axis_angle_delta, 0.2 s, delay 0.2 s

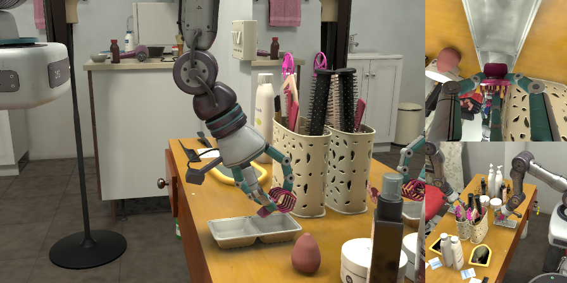R 462 -91 64, 49 -11 -86, 36 93 8, 37, tips 0 -26 122, 19 11 122, -24 14 123. Camera 263 -688 326, 17 95 -26, 98 -18 -1

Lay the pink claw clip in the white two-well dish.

position: 0.0 -0.2 -0.5; rotation: -0.86 -0.28 -0.43 0.2; gripper: 2.3; thumb: 0.0 0.7 -0.2; index: -0.6 -0.3 -0.2; middle: 1.1 -0.9 -0.4
